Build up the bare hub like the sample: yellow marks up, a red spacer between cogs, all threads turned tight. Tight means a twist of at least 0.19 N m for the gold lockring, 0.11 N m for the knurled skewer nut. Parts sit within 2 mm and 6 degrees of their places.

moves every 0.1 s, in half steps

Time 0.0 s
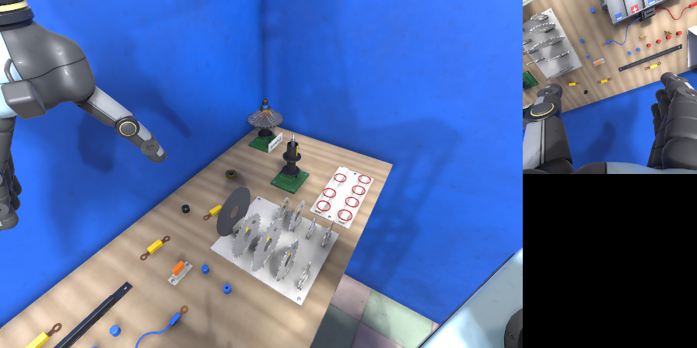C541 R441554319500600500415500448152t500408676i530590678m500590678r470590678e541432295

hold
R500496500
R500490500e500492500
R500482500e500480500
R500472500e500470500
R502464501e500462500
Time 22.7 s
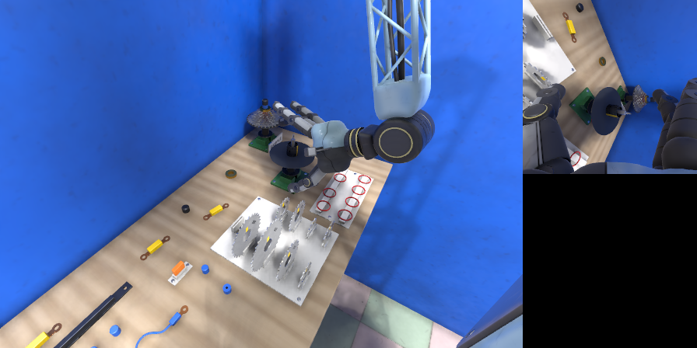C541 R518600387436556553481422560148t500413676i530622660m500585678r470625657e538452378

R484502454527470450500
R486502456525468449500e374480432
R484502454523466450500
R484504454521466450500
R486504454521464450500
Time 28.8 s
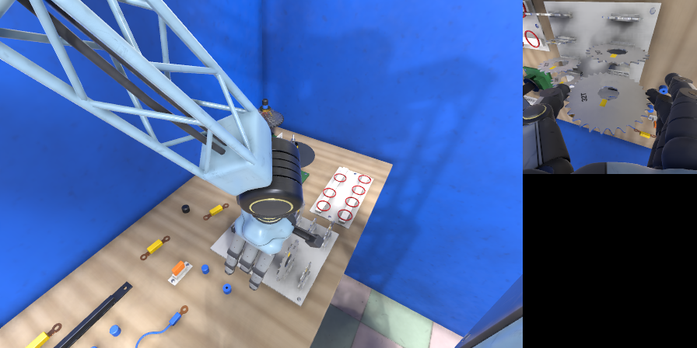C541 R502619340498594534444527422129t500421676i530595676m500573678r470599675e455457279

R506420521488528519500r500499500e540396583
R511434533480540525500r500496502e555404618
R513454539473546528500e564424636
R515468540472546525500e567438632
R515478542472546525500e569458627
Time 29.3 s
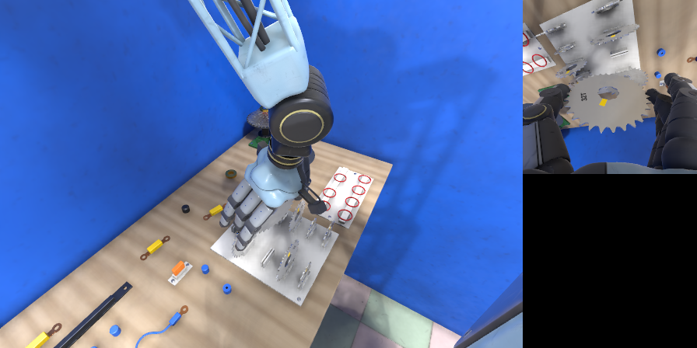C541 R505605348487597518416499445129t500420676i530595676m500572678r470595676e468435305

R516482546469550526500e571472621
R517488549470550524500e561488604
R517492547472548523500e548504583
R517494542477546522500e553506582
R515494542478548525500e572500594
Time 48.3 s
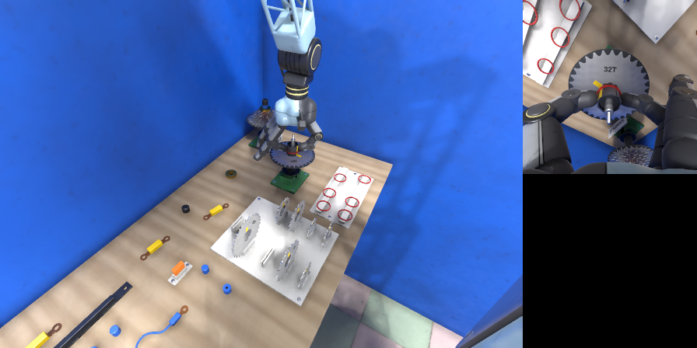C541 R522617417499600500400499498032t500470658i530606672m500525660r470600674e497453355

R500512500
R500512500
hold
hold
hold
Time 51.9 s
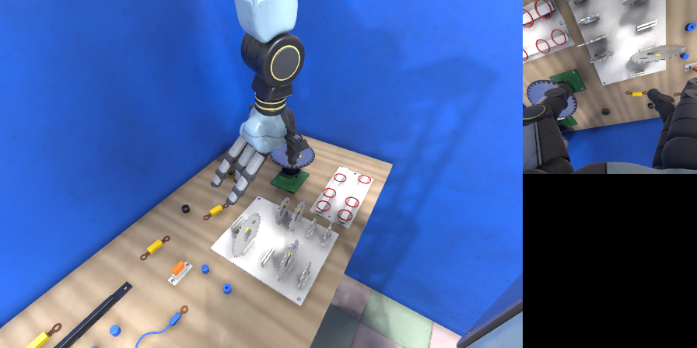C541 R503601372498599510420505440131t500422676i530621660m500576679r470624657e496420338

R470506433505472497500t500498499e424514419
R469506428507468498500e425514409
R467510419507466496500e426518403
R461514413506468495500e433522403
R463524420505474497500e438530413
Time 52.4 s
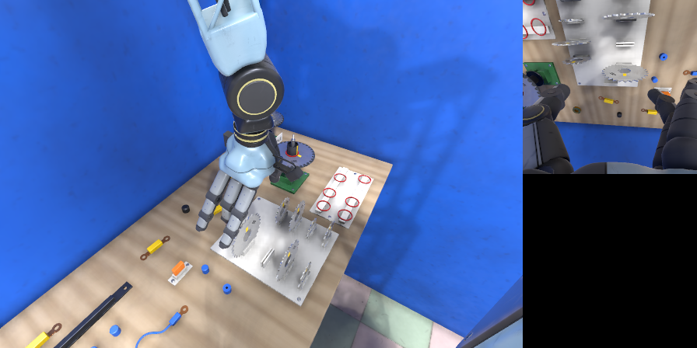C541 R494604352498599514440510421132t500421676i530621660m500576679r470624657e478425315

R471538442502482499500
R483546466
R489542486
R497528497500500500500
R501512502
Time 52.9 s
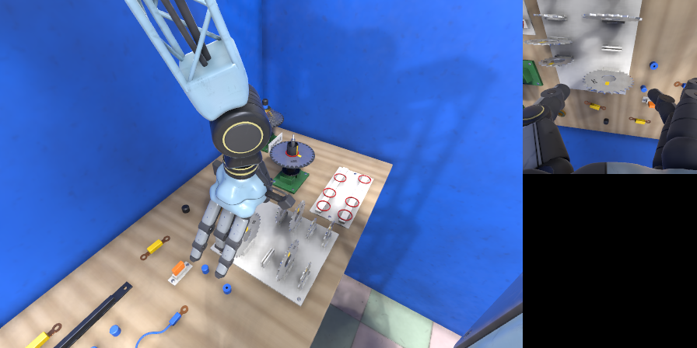C541 R490613345498599515445511418132t500421676i530621660m500576679r470624657e468435305

hold
hold
R500500500
R500506500
R499520502
R499534504
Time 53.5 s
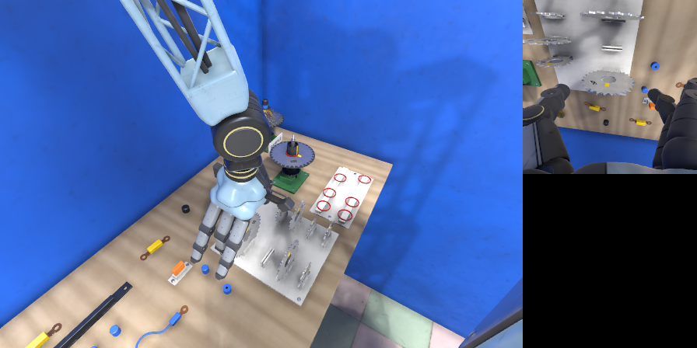C541 R490616346498599515445511418132t500421676i530621660m500576679r470624657e467438306

R500544506
R500548508
R500550508
R500546506
R498536506
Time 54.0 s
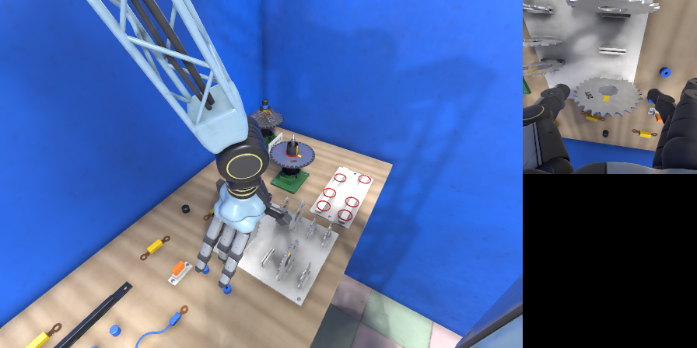C541 R490628348498599515445511418132t500421676i530621660m500576679r470624657e464450308

R499522504
hold
R502502501
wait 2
Rt500504500i500503497m500499499
Rt500508500m500495499
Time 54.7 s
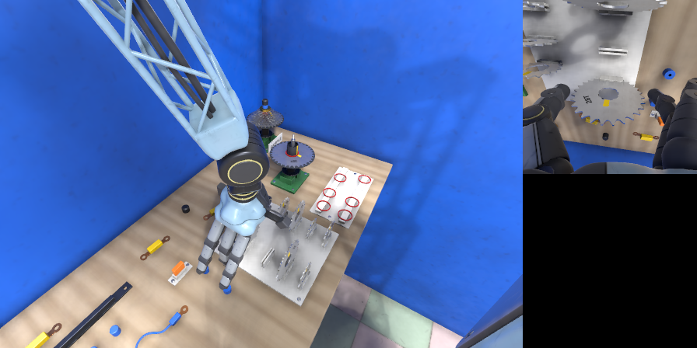C541 R490630348498599515444511418131t500421676i530621660m500576678r470624657e463454308

Rt500511500m500492499
Rt500510500m500490500
Rt500508500m500494500
Rt500502501m500498501
Rt500496501i500503497m500493501r500499501
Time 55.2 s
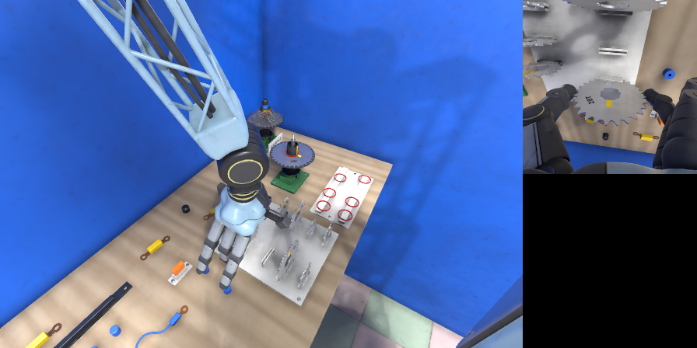C541 R490630348498599515445511418115t500431676i530620661m500569678r470624657e463454308

Rt500500501i500500499m500487501r500493506
Rt500504501i500496503m500485501
Rt500507501i500494505m500490501r500492506
Rt500511501i500495504m500487500r500492506
Ri500496503r500492506
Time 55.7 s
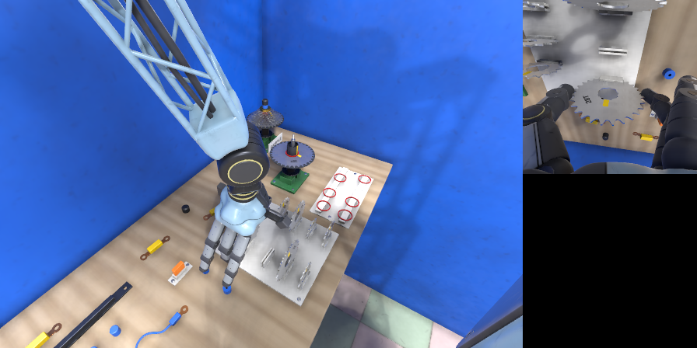C541 R490630348498599515445511418113t500428676i530612667m500564678r470615664e463454308

R500496500t500513501m500485500r500492505
R500482500t500516501m500478500r500492505
R503466503501500502500t500516501i500498501m500477500r500492505
R511446518503506505500t500517501m500476499r500492505
R519436535502516509500r500492505
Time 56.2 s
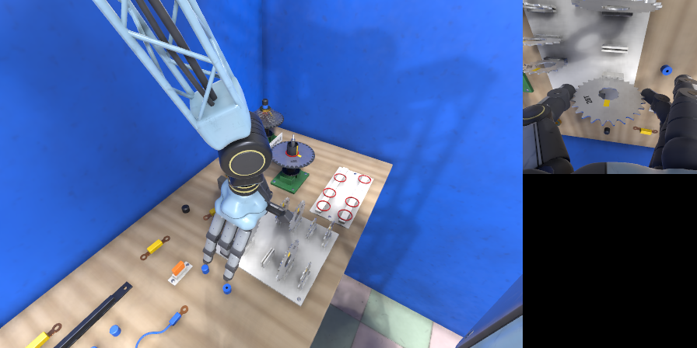C541 R490624349496599516443511418111t500429676i530608670m500564678r470603672e465448308

R526444547503532520500t500516501i500497502r500494503
R528462548502546528500i500495503
R525476541502552534500
R523482536500552535500i500498501r500498501
R523488536498552537500t500515501i500498501r500497501
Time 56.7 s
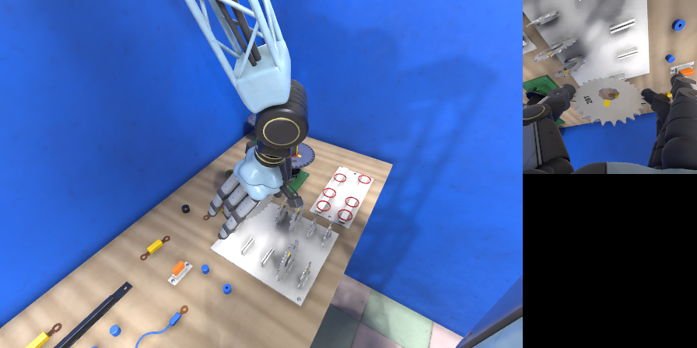C541 R496614360480596522416495446111t500430676i530603673m500565678r470597675e474440323

R523488536497552539500e551504582
R523488536495550538500
R522488531491548539500t500517502i500498501
R521488535488548540500
R523488536488546542500
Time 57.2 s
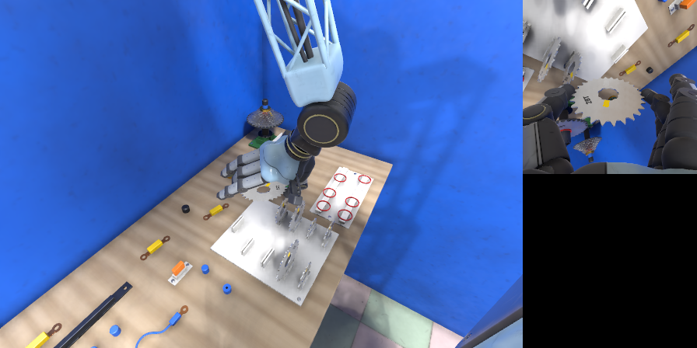C541 R501611370461587530408462489111t500429676i530601674m500564678r470594676e492441346

R521488533486544542500t500516501i500498501
R520488531483542543500
R520490533481540542500
R520490533479538544500
R520490533477536543500
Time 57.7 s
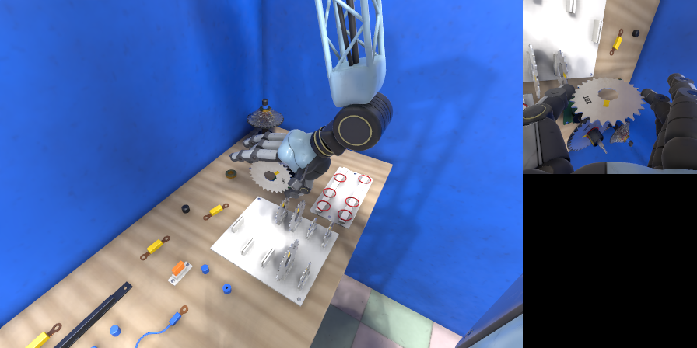C541 R506608379443574537432433529111t500429676i530600675m500564678r470594676e520445368

R520488533476536545500
R521488533474534546500e623534555
R521490535473534548500
R519490535471530550500
R519490535469528549500
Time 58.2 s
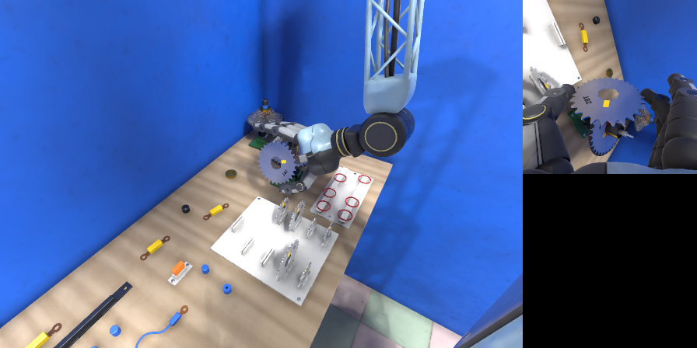C541 R511604388429557542476425561111t500429676i530600675m500564678r470594676e551452382

R521488535467526549500
R520490533467524549500
R520490533466522551500
R520490533464520550500
R519490535464518550500e591550504
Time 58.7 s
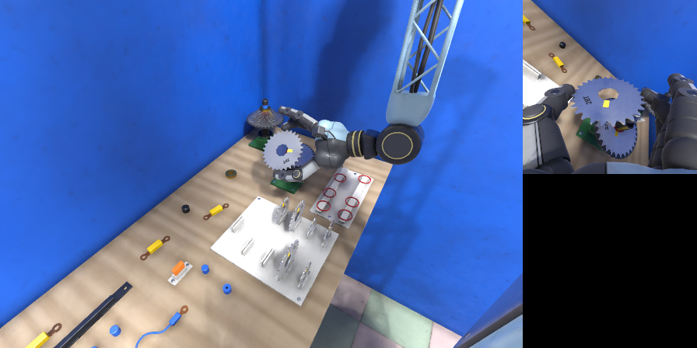C541 R516601397418536545521447582111t500429676i530600675m500564678r470594676e581463387

R519490535464514550500e579550500
R520490537463512549500
R524490545463510549500
R530498555467508542500
R533512564475504534500
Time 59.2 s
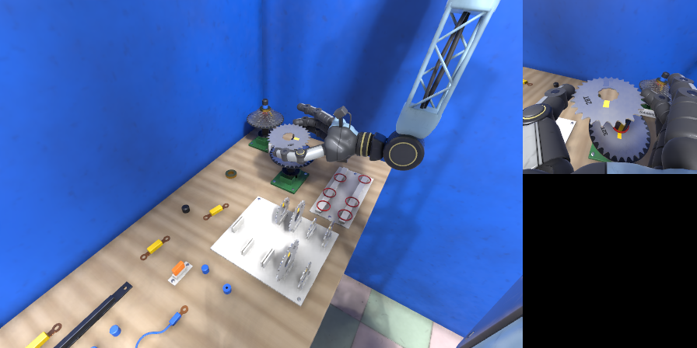C541 R522599409412515546545490589111t500429676i530600675m500564678r470594676e600474386

R526532554486502521500
R516552532
R507552512
R501540502
R500522500
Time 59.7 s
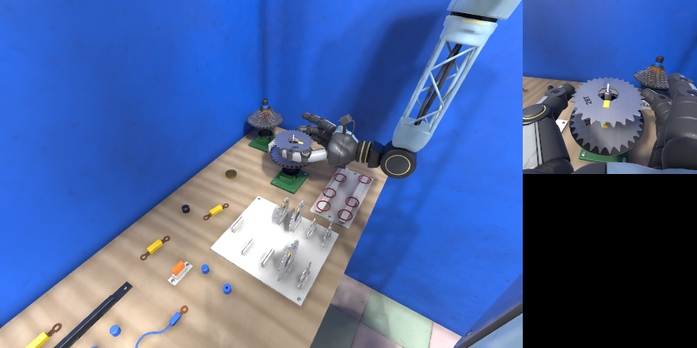C541 R525609417411510545546500589111t500429676i530600675m500564678r470594676e603488385

hold
hold
hold
hold
hold
R499502498498502499500
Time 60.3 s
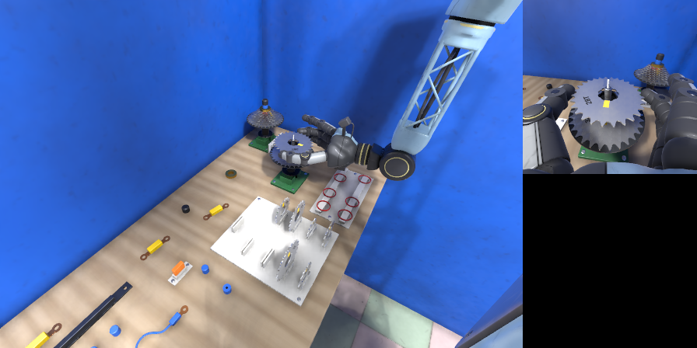C541 R525610417412510546546500589111t500429676i530600675m500564678r470594676e603489385

R499504498497502497500
R498504499
R499502502
hold
R500502500
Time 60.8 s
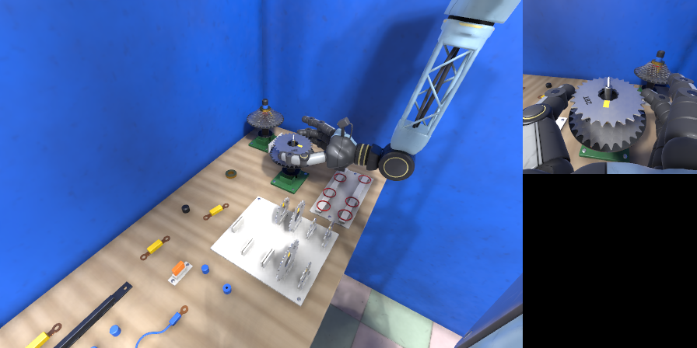C541 R525611417412512547547501588111t500429676i530600675m500564678r470594676e602488385

hold
hold
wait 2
R501500498
hold
hold
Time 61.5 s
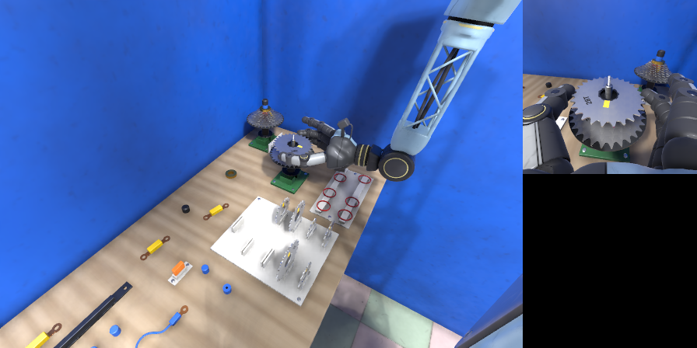C541 R525611416412512547547501588111t500429676i530600675m500564678r470594676e602489385

R498500499
hold
hold
R500500500
hold
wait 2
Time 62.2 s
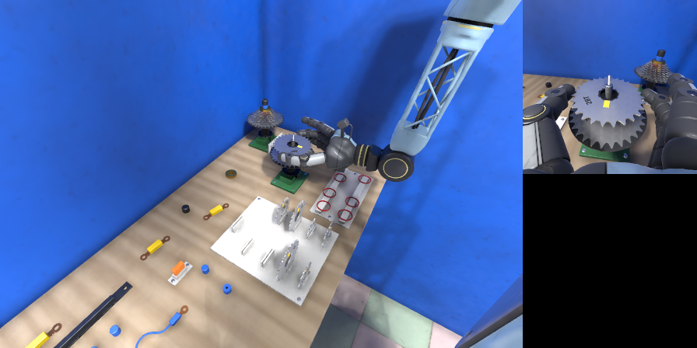C541 R525612416412512547547501588111t500429676i530600675m500564678r470594676e602489385

R501500498
hold
R500504500
R500508500
R500510500
R500508500
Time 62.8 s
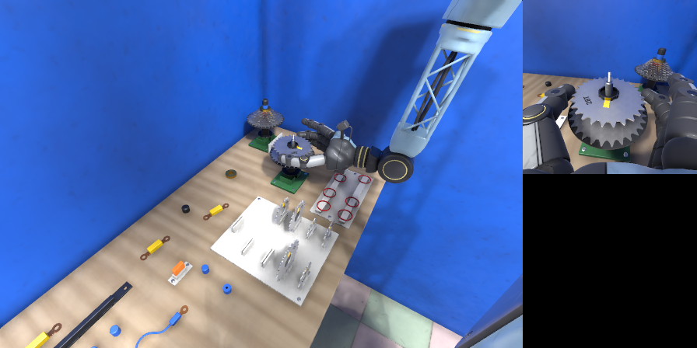C541 R525613416412512547547501588111t500429676i530600675m500564678r470594676e602491385

R500508500
R500510500
R500510500
R501510498
R501510498
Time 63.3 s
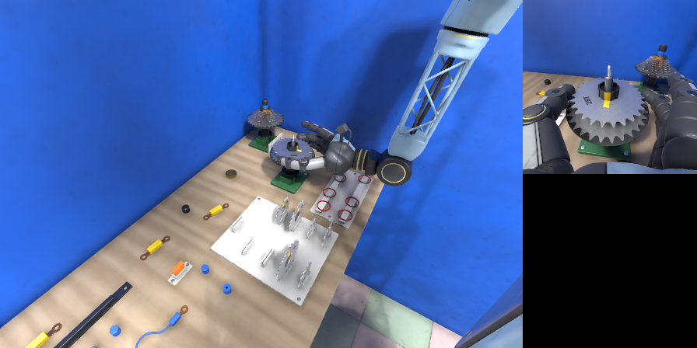C541 R525616416412512547547501588111t500429676i530600675m500564678r470594676e602493385

R498510499
hold
hold
hold
hold
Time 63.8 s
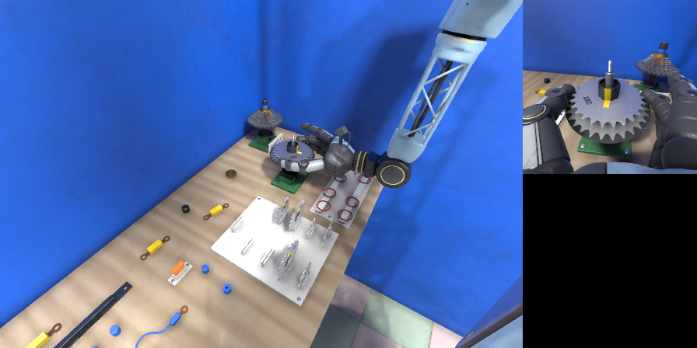C541 R525617416412512547547501588111t500429676i530600675m500564678r470594676e602495385

R500500500t500510501i500499500m500484501
Rt500502500i500499500m500496500
Rt500499500i500501500m500501500
Ri500501500
Rt500499500
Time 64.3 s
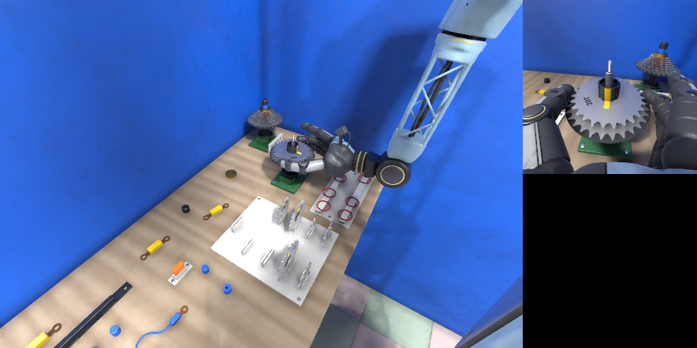C541 R525617416412512547547501588115t500428676i530600674m500566678r470594676e602495385

Rm500501500
Rt500493500i500509494m500506500r500511494
Rt500491500i500517489m500510500r500519489
Ri500519487r500520488
Ri500514489m500505500r500518488
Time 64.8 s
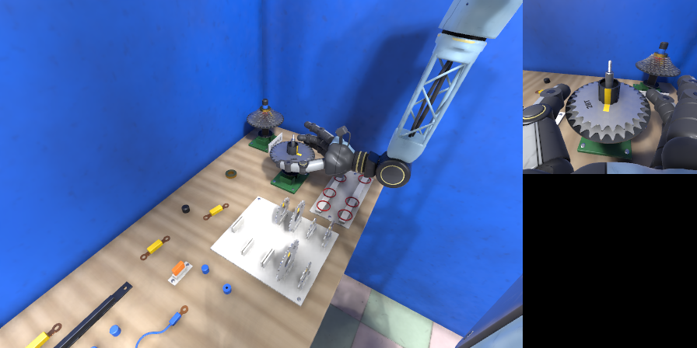C541 R525617416412512547547501588130t500420676i530614666m500574678r470610668e602495385

Rt500499500i500509492r500513491
Rt500501500i500506495r500508494
Rt500502500r500505496
Rt500503500i500502498
Rr500503497
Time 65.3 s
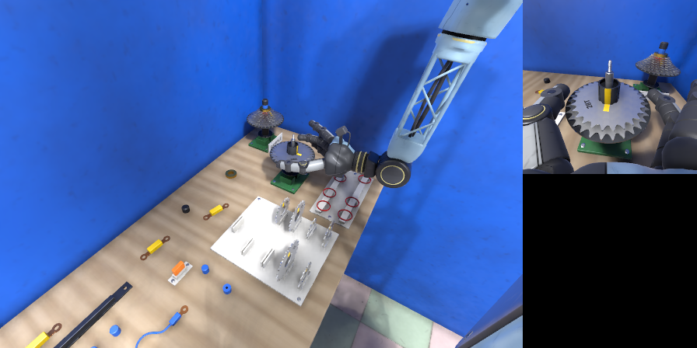C541 R525617416412512547547501588132t500421676i530624657m500576678r470623658e602495385

R500494500t500502500m500497500r500501498
R500478500t500505500m500493501
R504460499501500498500t500508500i500501500m500490501
R520440497500500492500t500510500m500489500
R534440498501498482500t500509500m500489500
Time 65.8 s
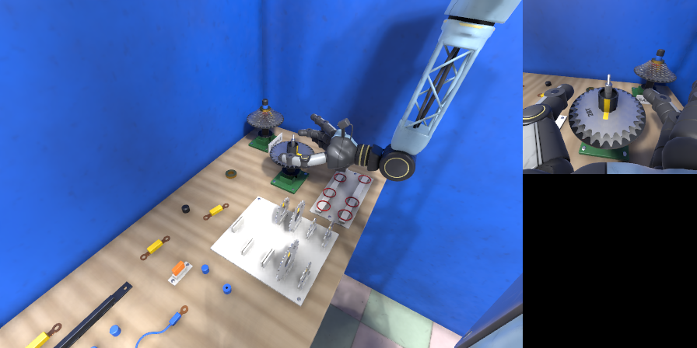C541 R527610416413514547547499588114t500428676i530626656m500566678r470619662e602486385

R549464498502494463500t500507500m500489500
R553496497505490447500t500506500m500489500
R551514498505488439500t500507500m500489500
R544522498502484438500t500508500m500489498
R542524500500482437500t500509500m500488493
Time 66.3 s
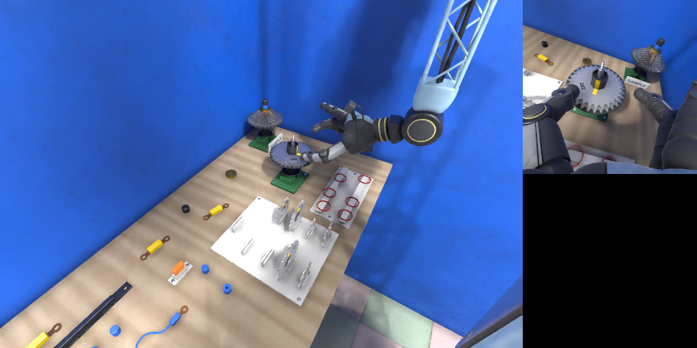C541 R539609415423548541535478591089t500438676i530625657m500550678r470619662e592460386

R542526500500480437500t500509500m500488488
R541528502497476439500t500509500m500495493
R540528499495474440500t500509499m500496492
R539528501495472440500t500509495m500497493
R538530499492470441500t500510490
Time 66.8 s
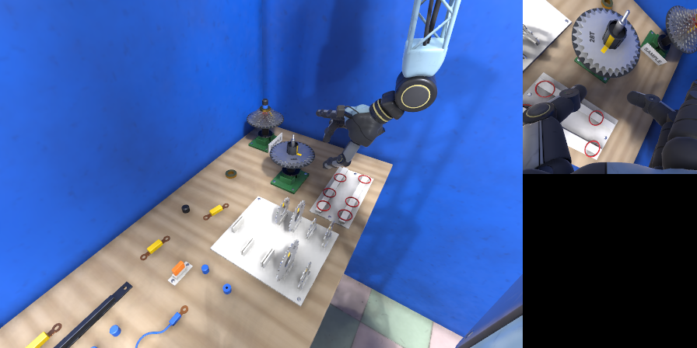C541 R551616415450582526501471596063t500451675i530625657m500537664r470619662e568446383

R535532500488468442500t500511486
R535534502485468444500t500509492m500498499
R530534503486470450500t500499501m500501500e400522485
R529534502486472456500t500499499m500501500e387540481
R525542501488476463500t500501496m500500501e385560481
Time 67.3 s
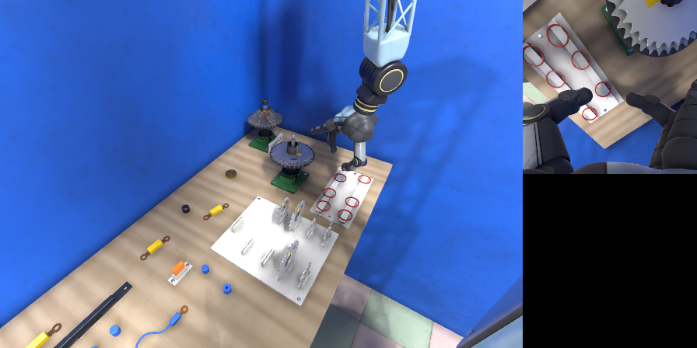C541 R560625414485599506465489593052t500460666i530625657m500535661r470619662e544448379

R522552502488480469500t500503499i500498501m500494499r500504496e399578483
R518552501492488479500t500500499i500499500m500499500r500506495e429570487
R511544499t500500499m500499499
R502526499t500500496i500502498m500503500r500504497
Rr500503497
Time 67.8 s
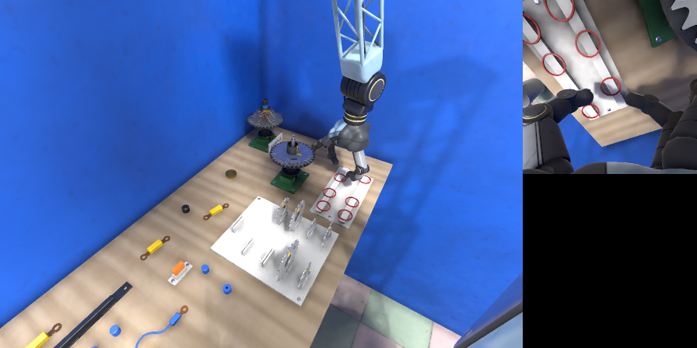C541 R564635414500600500456500590048t500462661i530624657m500534661r470623658e530462377

hold
R500500500
hold
R502508501
R501518502
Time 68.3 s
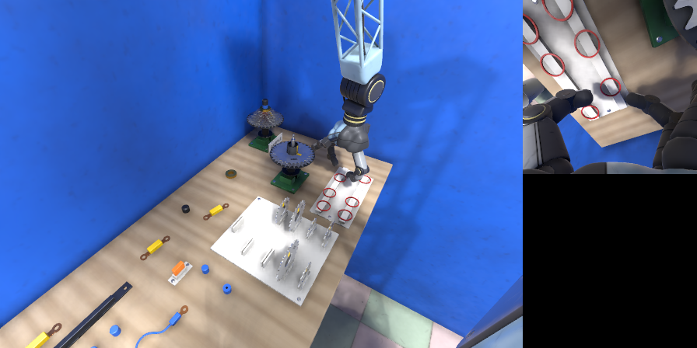C541 R564636414500600500456500590050t500462659i530625656m500535661r470625657e530463377

R501530504
R500536506
R501532504
R499524502
R500514500
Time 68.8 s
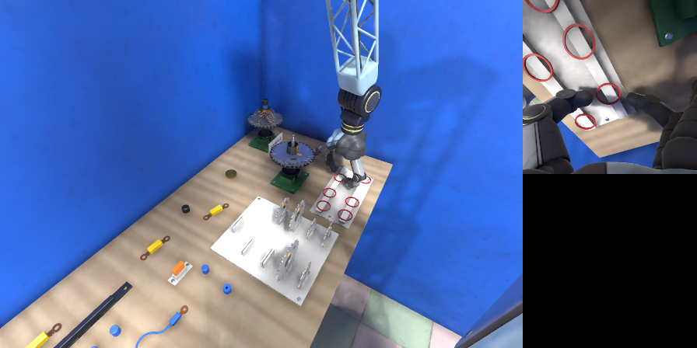C541 R564644416500600500456500590050t500462659i530625656m500535661r470625657e530471378

hold
hold
hold
Rt500502499m500498499
Rt500505499m500495499
hold
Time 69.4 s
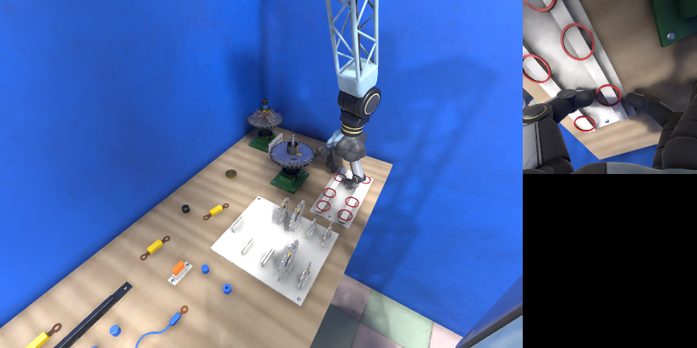C541 R564645415500600500456500590045t500464658i530625656m500533660r470625657e531471379

Rm500496499
Rm500495500
Rt500503500m500495500
Rt500506500m500495500
Rm500495500
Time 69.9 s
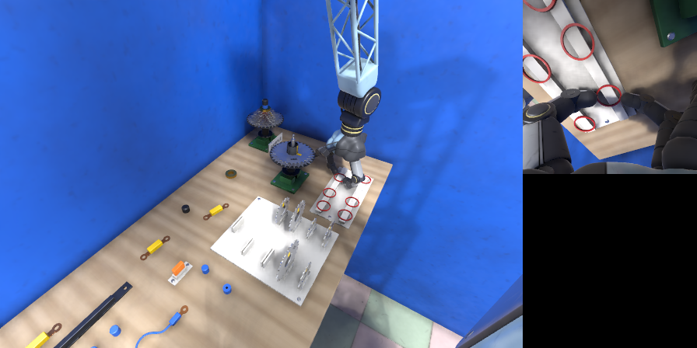C541 R564645415500600500456500590034t500469658i530625656m500527660r470625657e531471379

Rt500500499m500499500
R500500500t500500499i500498502m500496498r500497503
Rt500501498i500495505m500494497r500493506
Rt500503499i500493506
Ri500492506m500496499r500492506
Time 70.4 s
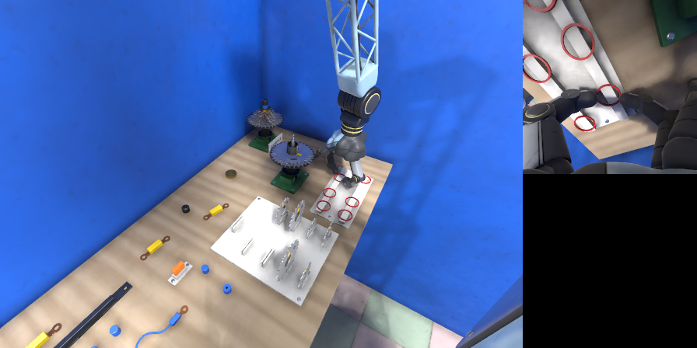C541 R564644416500600500456500590032t500469658i530619661m500525659r470619662e531471379

Ri500492506r500492506
Ri500492506r500492506
Ri500492505r500492505
Ri500492505r500492505
Ri500492505r500493504
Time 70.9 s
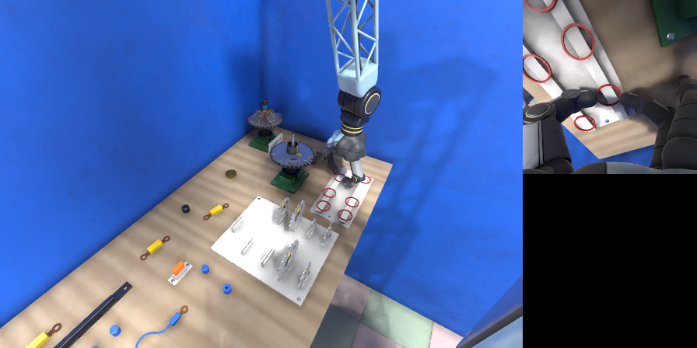C541 R564644415500600500456500590032t500469658i530607669m500525659r470607670e531471379

Ri500493504r500493504
R500496500i500494504r500494503
R500476500
R500452500
R500420500500498500500e491426487
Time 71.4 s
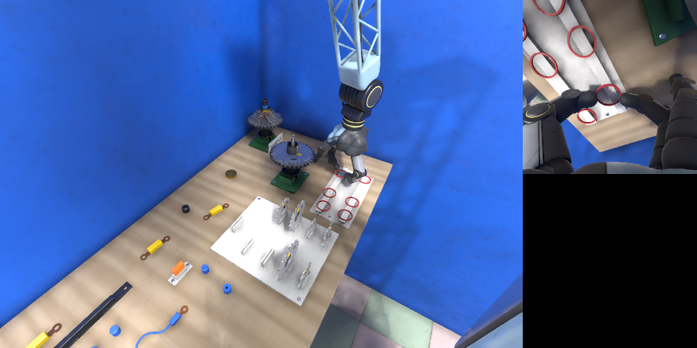C541 R564638416500600500456500590032t500470658i530601674m500525660r470600673e530467378

R500398500500494500500e487408480
R500380500500488500500e483398472
R500374500498484499500e479396465
R500368500498480499500e481396459
R498368499498478499500e481400453
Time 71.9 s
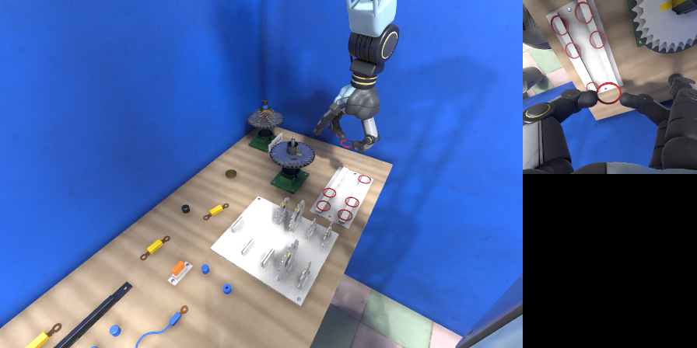C541 R564606416500600501445499583032t500470658i530600674m500525660r470600673e527440371

R491370502498476499500e478404448
R472380502498476499500e469414443
R437406502498478499500e451438440
R403438505498478499500e436466442
R377470506498476499500e428492447
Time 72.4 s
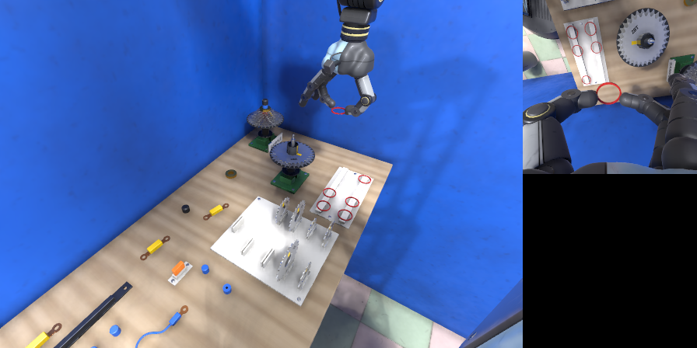C541 R549582416499600501429499570032t500470658i530600674m500525660r470600673e518421356

R371496506499476498500e429512458
R377524506499478498500
R393550504500480500500
R426580503499484502500
R462598501499490502500e491570531
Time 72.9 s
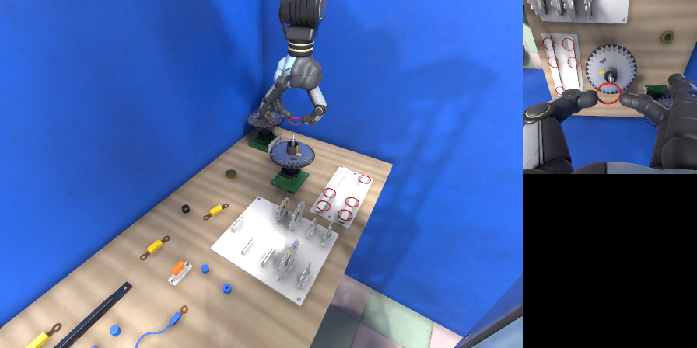C541 R523594417501600499418501557032t500470658i530600674m500525660r470600673e503430350

R489594501e506566537
R500578500501498502500
R502556499
R502538501502500501500
R500518500
